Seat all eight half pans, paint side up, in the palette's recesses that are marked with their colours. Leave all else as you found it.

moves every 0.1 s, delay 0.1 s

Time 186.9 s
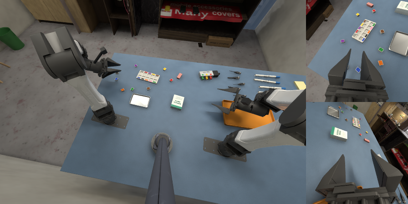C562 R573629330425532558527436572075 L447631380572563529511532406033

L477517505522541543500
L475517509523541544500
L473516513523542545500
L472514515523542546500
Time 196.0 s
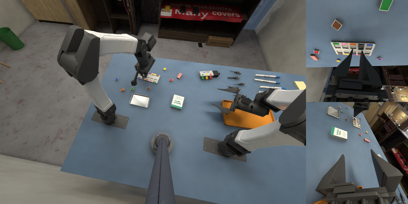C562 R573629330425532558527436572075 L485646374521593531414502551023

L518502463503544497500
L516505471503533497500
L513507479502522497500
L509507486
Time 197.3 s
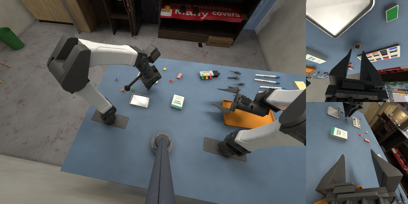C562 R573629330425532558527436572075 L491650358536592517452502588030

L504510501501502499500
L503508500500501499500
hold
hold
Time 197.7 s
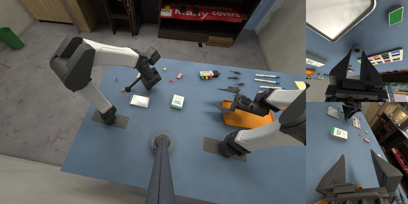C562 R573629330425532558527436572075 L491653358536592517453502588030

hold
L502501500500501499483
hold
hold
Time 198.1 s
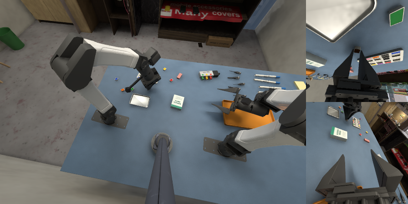C562 R573629330425532558527436572075 L491653358536592517453502588015

hold
hold
L501501500500501499497
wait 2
L496492500500507505500
L493484502501514511500
L497478514506526516500
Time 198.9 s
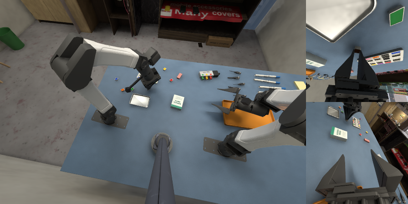C562 R573629330425532558527436572075 L491653358536592517453502588015

L503480525510536519500
L509486534515544520500
L515491540518547519500
L519495540519545516500
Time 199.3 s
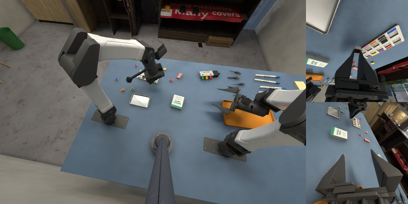C562 R573629330425532558527436572075 L495646365530594516477491597015

L521498540519540512500
L519501535517532508500
L517504530514525505500
L514506524
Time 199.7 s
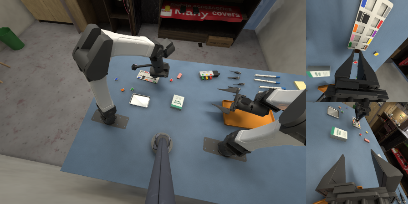C562 R573629330425532558527436572075 L501646375525595521516475595015

L510508518506509501500
L506507512
L503504507502501500500
hold
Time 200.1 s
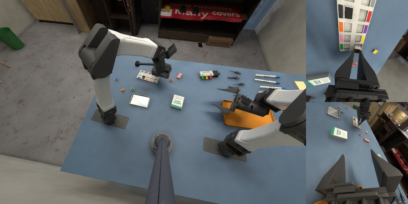C562 R573629330425532558527436572075 L503649380526594523529470591015

hold
hold
L500503503500500500500
L500506502
L500508502
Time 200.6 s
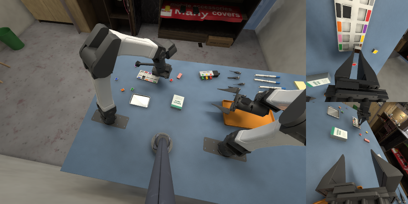C562 R573629330425532558527436572075 L504649380526594524529469591015

L501508501
L502505500
L504501498501499499500
L504499497
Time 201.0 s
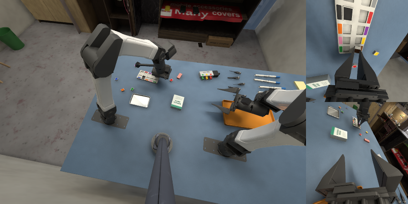C562 R573629330425532558527436572075 L503651380525594523529470591015

L504500497
L503503495496500498500
L502505493491502497500
L501506492484503495500
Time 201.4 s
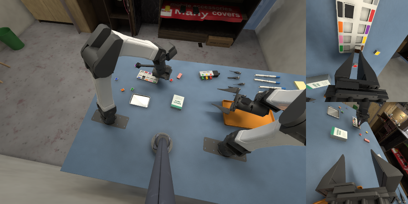C562 R573629330425532558527436572075 L504651379526594523529470591015

L500506490478504493500
L499505492476504492500
L498504493476504492500
L497503495479503493500
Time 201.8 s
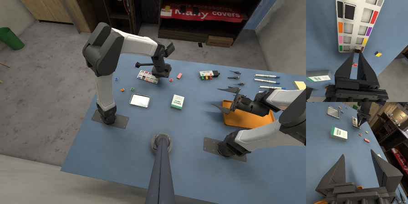C562 R573629330425532558527436572075 L504652379531594510528481594015

L497502497484503495500
L497502499490502497500
L498501500495501499500
hold
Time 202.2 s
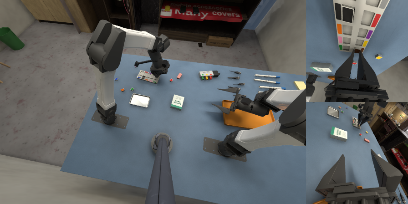C562 R573629330425532558527436572075 L504653380537593495528494596015

hold
L499501499499501501508
hold
L499499499499500501500
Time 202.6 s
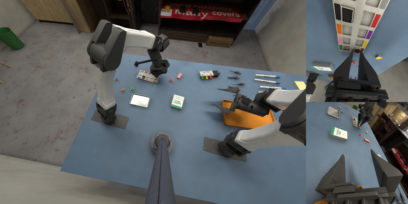C562 R573629330425532558527436572075 L504653381538592493528495596023

L497491498498494502500
L497483499498487503500
L504480508498474501500
L512481519499461499500
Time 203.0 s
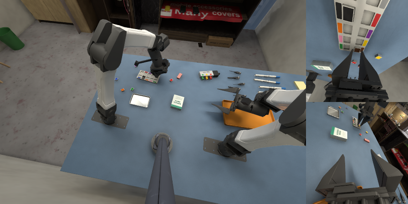C562 R573629330425532558527436572075 L504651381537593494526496597023

L518486527499449497500
L521491531499440496507
L522495532498436495500
L521498530498435495500
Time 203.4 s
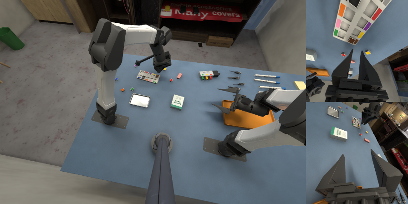C562 R573629330425532558527436572075 L508646386538592506490497599030

L519500527498439495500
L517503523498444495500
L514504520498454496500
L513506518499464496500
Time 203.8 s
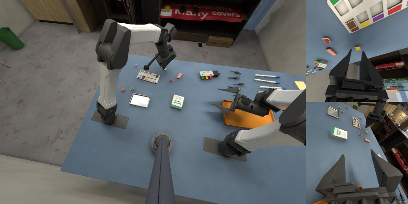C562 R573629330425532558527436572075 L514646393534591524440501580030

L511507515500475497500
L509508512
L506506508501492499500
L504504505501497500500
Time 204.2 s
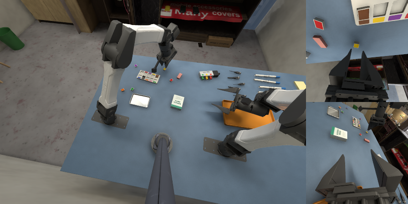C562 R573629330425532558527436572075 L517648397528591532420504560030

hold
hold
hold
hold
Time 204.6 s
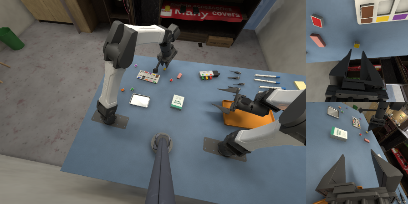C562 R573629330425532558527436572075 L518648398527591532419504558030

L503505502501499499500
L504510502501499498500
L505513501
L504514500500499498500
L504511500
L502509500499500499500
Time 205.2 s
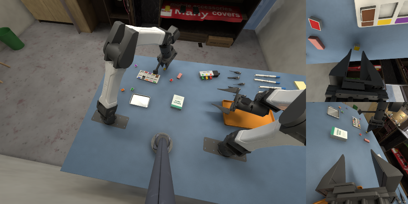C562 R573629330425532558527436572075 L518651398528590532419504558030

L502506500
hold
hold
L502501500500500499483
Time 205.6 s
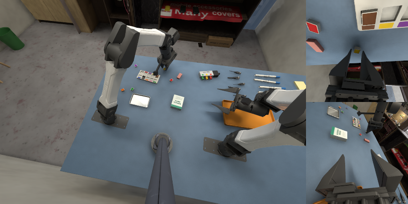C562 R573629330425532558527436572075 L518653398528591532419504558030

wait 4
L502502500500500499497
hold
hold
L495493494499509503500
L487484488498519508500
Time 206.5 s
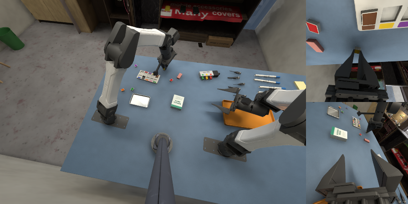C562 R573629330425532558527436572075 L518653398528591532419505558015

L480479483500533512500
L474477480502545515500
L471483478506554517500
L471489479509560518500
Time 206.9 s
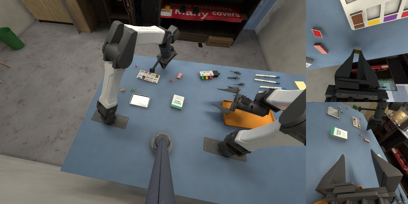C562 R573629330425532558527436572075 L515648396528592528431498573015

L472492483514562518500
L475494489518562516500
L479496492519557513500
L483499495518551510500
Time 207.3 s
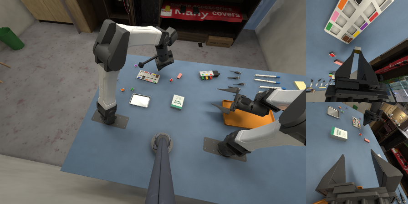C562 R573629330425532558527436572075 L506646388525594522478484596015

L488501496516542506500
L491503495512532503500
L494505495
L496506496505512499500
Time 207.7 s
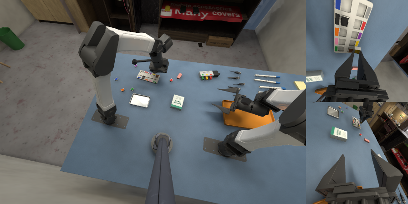C562 R573629330425532558527436572075 L499647384526594522521472594015

L498505498503506499500
L499502500501503499500
L501500501
hold
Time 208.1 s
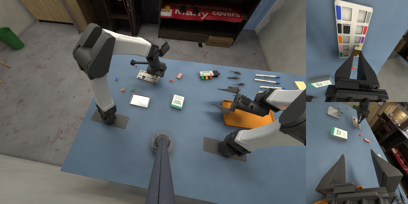C562 R573629330425532558527436572075 L497649382527594523530470591015

hold
L501503501500500499500
L501506502
L501508502
L502508502
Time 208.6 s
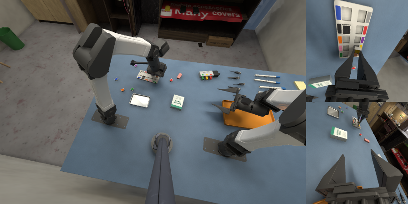C562 R573629330425532558527436572075 L497650383527594522530470591015

L503504500501499499500
L504500499
L505499497502498499500
L504499496501498499500
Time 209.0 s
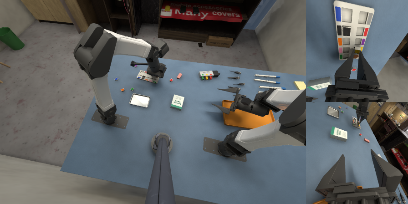C562 R573629330425532558527436572075 L497651382527594523530470591015

L503502494496500498500
L502505492490502497500
L501506491484503495500
L500506489478504493500
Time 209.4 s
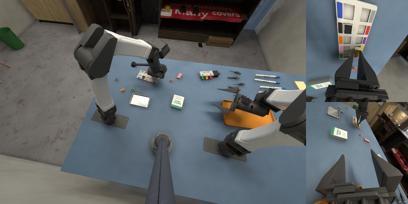C562 R573629330425532558527436572075 L498652382528594522529470591015

L499505491476504492500
L498504492476504492500
L498503494479503493500
L497503497484503495500
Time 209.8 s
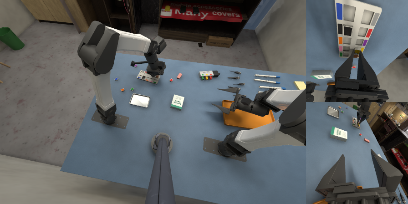C562 R573629330425532558527436572075 L497653382536593502528487595015

L497502499490502497500
L498502500495501499500
L498502500
hold
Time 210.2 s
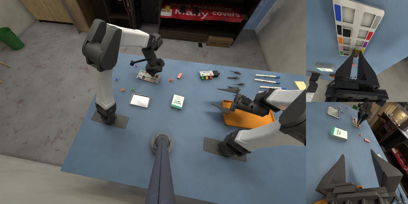C562 R573629330425532558527436572075 L497653383539592493528495596015

hold
L498501500500501501508
hold
hold
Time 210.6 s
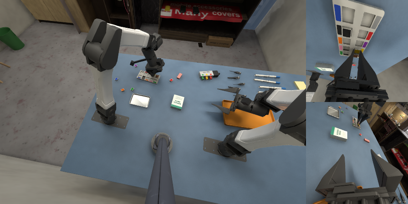C562 R573629330425532558527436572075 L497653383539592493528496596023

hold
L493494500498497502500
L484481501497492503500
L471473512496480503500
L457472528497466501500
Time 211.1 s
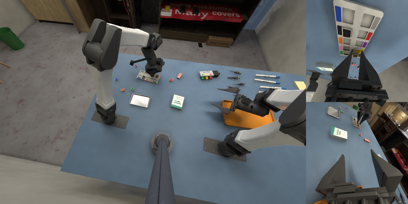C562 R573629330425532558527436572075 L496652383539592493527496596023

L448480541497456500500
L445491547498452499500
L448499547499455499510
L453506543499462499500
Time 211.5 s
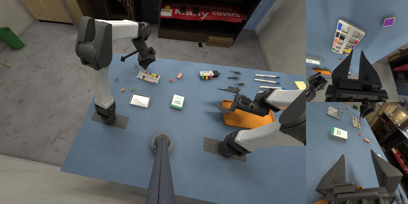C562 R573629330425532558527436572075 L483645394540592505493498600023

L462510536500473499500
L471513527
L480513517501492500500
L489509509
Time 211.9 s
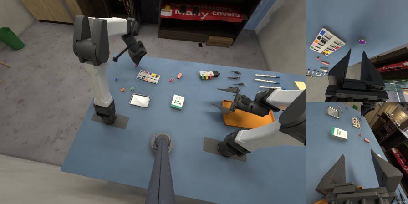C562 R573629330425532558527436572075 L469647405537591516462499593033

L495505504501499501500
hold
L499502501500500501500
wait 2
L501506502501500499500
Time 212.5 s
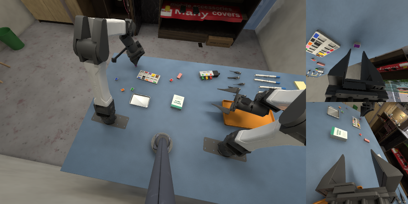C562 R573629330425532558527436572075 L467649407537591517459499591033

L504510503
L505514502501501498500
L505514502500501498500
L504512501
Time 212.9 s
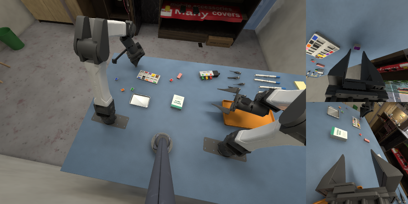C562 R573629330425532558527436572075 L467652406537591517460499592033

L504509500500500499500
L503506500500500499500
L503503500
hold
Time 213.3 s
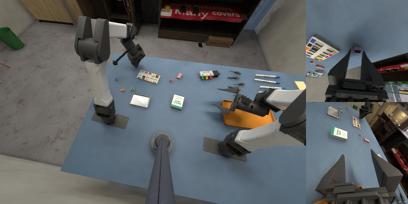C562 R573629330425532558527436572075 L468654406537591516460500592033

L502501500500500499483
hold
hold
hold
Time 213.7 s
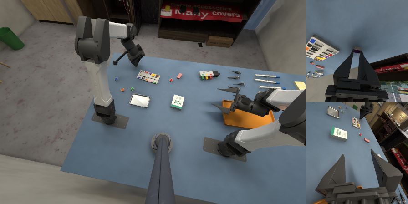C562 R573629330425532558527436572075 L468654406537591516460500592018

hold
L502501500500500499497
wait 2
L502489495499490503500
L503477490499479508500
L510471483501466514500
L516473476503455519500
L521483467501448522500
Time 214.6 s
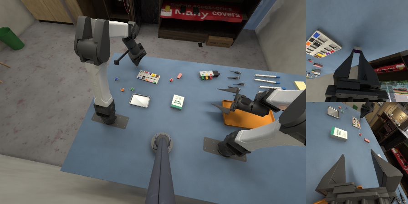C562 R573629330425532558527436572075 L470649404532592520452498588018

L523492462499445523500
L524498461497446520500
L524504462496449517500
L522508466495457514500
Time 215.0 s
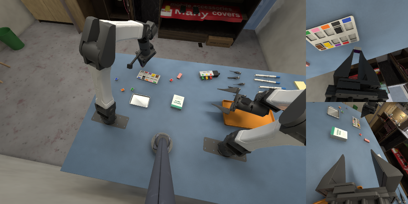C562 R573629330425532558527436572075 L481645395506596528423486562018

L520511473496466510500
L517513482497478506500
L514514489499488503500
L508511494
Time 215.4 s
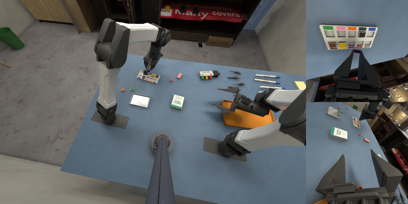C562 R573629330425532558527436572075 L490648387488597523408480535018

L504507498501498501500
hold
hold
hold
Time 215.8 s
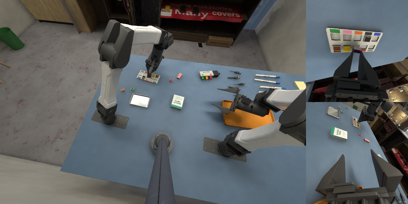C562 R573629330425532558527436572075 L492651385486597522407479532018

L500504501500499500500
L501506499
L501507499499499499500
L501507499
L503505500
